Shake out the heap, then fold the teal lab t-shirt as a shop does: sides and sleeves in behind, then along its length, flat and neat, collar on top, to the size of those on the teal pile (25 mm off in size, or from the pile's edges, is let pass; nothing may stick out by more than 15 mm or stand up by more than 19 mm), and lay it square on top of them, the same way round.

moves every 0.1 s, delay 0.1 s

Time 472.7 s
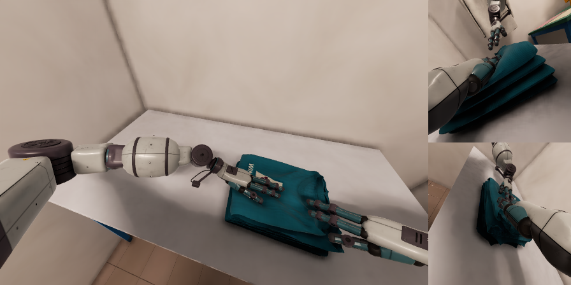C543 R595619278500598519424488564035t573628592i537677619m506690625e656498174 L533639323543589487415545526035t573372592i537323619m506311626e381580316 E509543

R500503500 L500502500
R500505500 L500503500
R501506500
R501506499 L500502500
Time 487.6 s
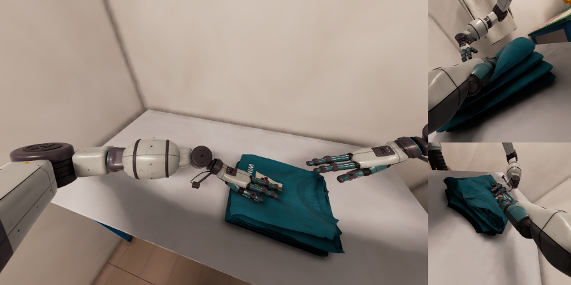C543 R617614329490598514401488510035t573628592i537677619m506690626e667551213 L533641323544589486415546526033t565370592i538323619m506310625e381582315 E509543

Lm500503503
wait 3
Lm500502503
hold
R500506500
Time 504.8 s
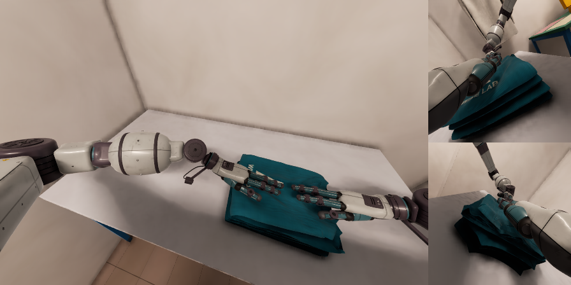C543 R589629300456588517417453529035t573628592i538677620m506690626e667542193 L528629319545588486416547526034t573372592i538322619m506313630e375576313 E509543

R493503474 L493503473e490498493
R494505477500502500500 L494505477e492499494
R496511482 L496512481e495504495
R498517488 L498518488e498509495
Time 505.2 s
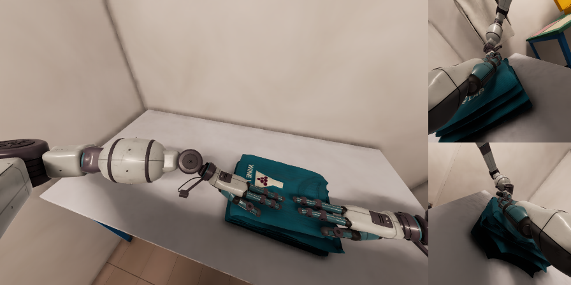C543 R586631289457588518418453532035t573628591i538677620m506690626e667535187 L526630309545588487416547527034t573372592i538322619m506313630e371575311 E509543

R499520494499500500500 L499521493e499511495
R500518497 L500519496e501510497
R501514497 L500515497e501508498
R500508498 L500508499m500496495e501504499
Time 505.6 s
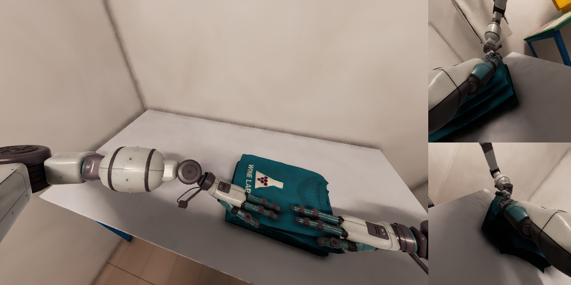C543 R585638286457589518418453533035t573628591i538677620m506690626e667536187 L525638304545588486416547527034t573372592i538322619m506313630e370579309 E509543

L500504499500500500500m500496494e500501499
R500501500 L500502500m500496494
hold
Lm500496494
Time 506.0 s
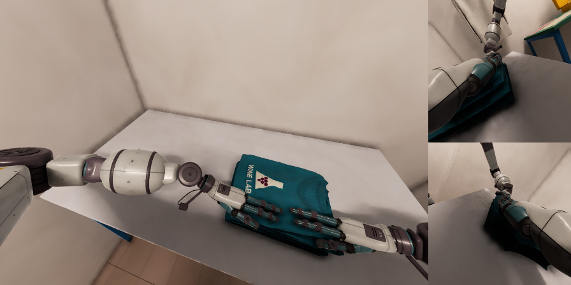C543 R586640285457588518418453533036t573628591i537678619m506690626e667537188 L525640304546588486416548526035t573372592i538322619m506312628e371580309 E509543

Lm501496493
R500501500m501499500 Li499501501m501496493
R500503500 L500503500m501495491
R500504500i501499501 L500505500m500494489
R500504500 Lm500493487
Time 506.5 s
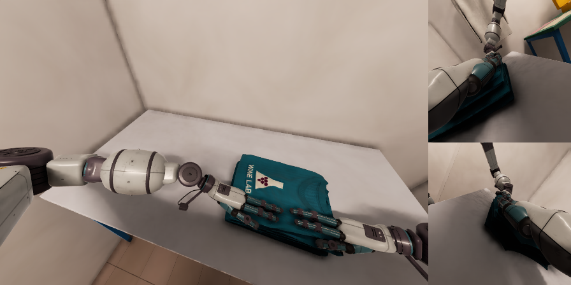C543 R585641285457588518418453533036t573628591i537678618m506690625e667538188 L525640304545588486416547526036t573372592i537323619m507309624e371580309 E509543

R500504500 L501504501m500496492
R500504500 L501504501m500503504
Ri501498503 L500505501i500501502
R501504500t499500501i501497504m500498502 L500505501m500504507
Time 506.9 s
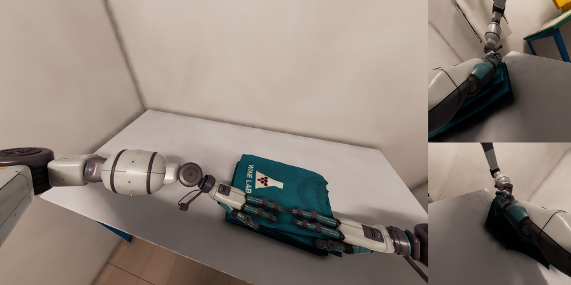C542 R585641286456588518418453533037t573628591i537679617m506691624e667538189 L525641304545588486416547526038t572372592i537322619m507305618e371580309 E509543

R501505500m500498503 Lm500504506
Ri501496504 L501505500i500502502
Ri501496505m500497504 L501506500500500499500i500501501
R501505501i501495505 Lt499500500i501502501
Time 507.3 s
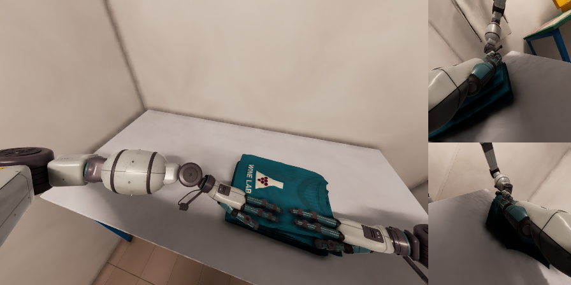C542 R585642286456588518419452533037t572628592i537679618m506691624e667539189 L525641304545588486416547526036t572372591i537323620m507309624e371580309 E509543

Rm500497504 Lm499501502
R501506500i501495505m501496504
Ri501495506 Lm499502502
Rt499501500m501496504 Lm500502502
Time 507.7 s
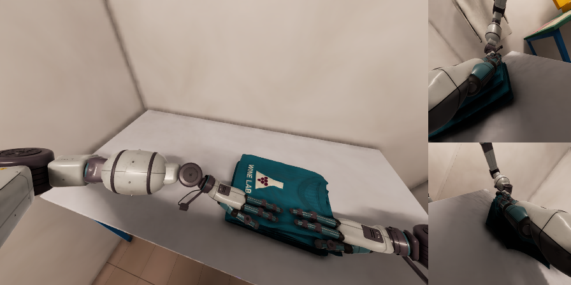C542 R585642286455588519419452533036t572628592i537679617m506691624e667539189 L525641304545588486416547526035t571372591i538323619m506309625e371581309 E509543

Ri501494507m501496505 Lt499500500m500502502
hold
Lt498499500i500501502
Rt499500501i502493507m500495506 Lt497499501i499501502
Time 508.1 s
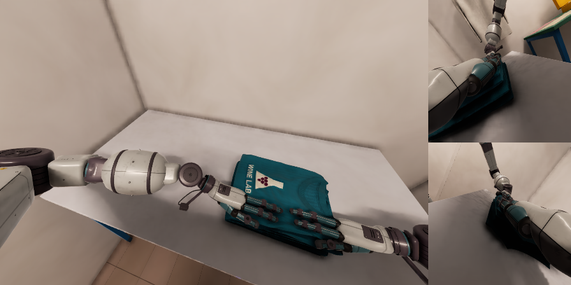C542 R585642286455587519419452533036t573628591i537679618m506691624e667539189 L525641304545588486416547526034t569371591i538323619m506310625e371581309 E509543

R501504501t500500501i502493508 L500504501
R501500501 L501500502
R502495502t500499501 L501495503
R502488502 L501487503t497499500
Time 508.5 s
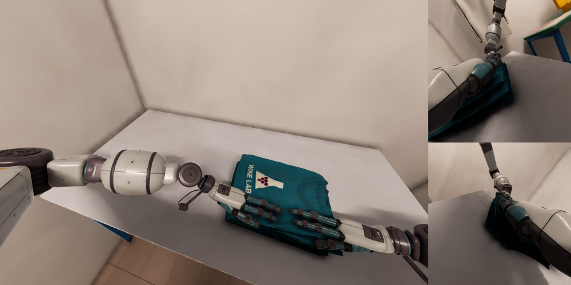C542 R585641286455587519419452533035t574628592i538677620m506689627e667539189 L525640304545588486416547526034t568371592i537323620m506311626e371580309 E509543

R502483504499499497500t498501500m500497503 L502482505500501499500
R503481509499498497500t499501499m500499501 L503481510t500499500i501500500
R504482515499497499500i499501498m500503497 L504484517500500499500t503501500i500499499m500499499e503494506
R506485521500496500500i499504495m500504496 L505487523t505502500
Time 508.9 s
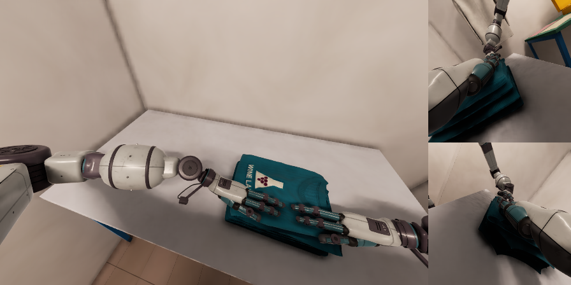C542 R586634288458589517417454532031t573628592i539672626m507686630e667536188 L526633307546588486417548527032t568370592i538324621m506312627e371579309 E509543

R507488524500496500500i499505494m500503496 L506490525t501500500i500499499
R507490525500496500500i499504496 L507492526t501500500
R507492525500497501500 L507494526t499500500
R507496526 L507498527t501500500e512500508
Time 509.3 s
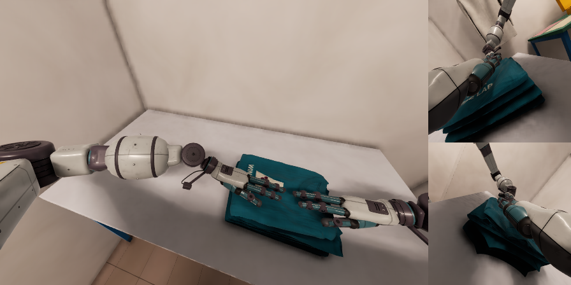C543 R589629297456589514415454527035t573628592i538677619m507689626e667540192 L528628317547587486417549527035t573372592i537322619m506311626e373577312 E509543

R507499526 L507500526
R506500524 L508500525
R505501521 L506501521
R504500516 L504500516t499500500
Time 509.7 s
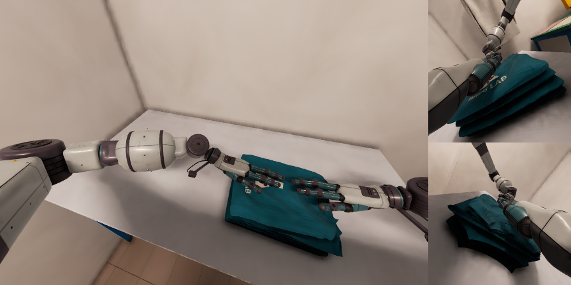C543 R592628308456589514415453526035t573628592i538677619m507689626e668547198 L531628328547587486417549527035t573372592i538322619m506311626e378579315 E509543

R503500511 L503500511
R502500505
hold
hold
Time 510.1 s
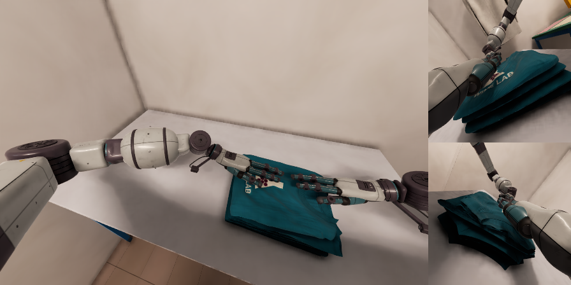C543 R593628312456589514415453526035t573628592i538677619m507689626e668550202 L532628332547587486417549527035t572372592i538322619m506311626e381580316 E509543

L500500500
hold
hold
L500501500
R500501499
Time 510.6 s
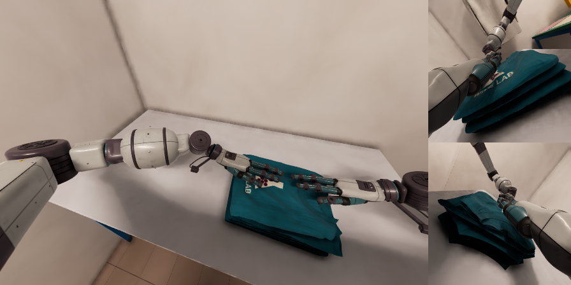C543 R593628312456589514415454526035t573628592i538677619m507689626e668550202 L532628332547587486417549527035t572372592i538322619m506311626e381580316 E509543

hold
L500500501
hold
hold
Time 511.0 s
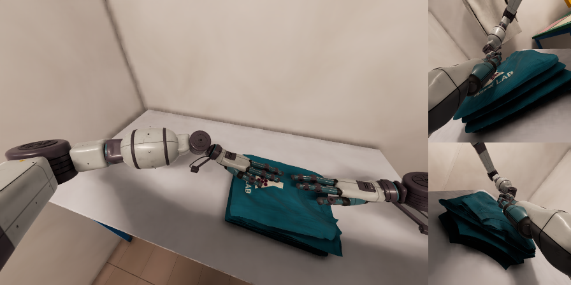C543 R593629311456589514415454526035t573628592i538677619m507689626e668550201 L532629332547587486417549527035t572372592i538322619m506311626e381580316 E509543

R500502501 L500503500
R500506502 L500506501
R500511503 L501511502500500501500e503502502
R501515505 L502514503e504503502
